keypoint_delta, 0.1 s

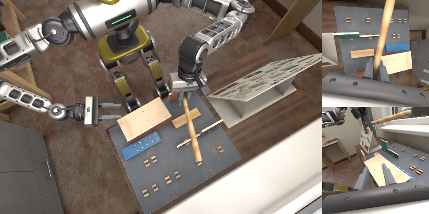R -209 617 212, 95 30 10, 10 1 -99, 36. L 46 561 225, -9 94 -34, -97 -16 -16, 12. Base. Camera 806, -6 94 34, 100 6 0

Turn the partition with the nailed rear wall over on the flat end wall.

R500500500 L533478532524505504501499501 B500500500
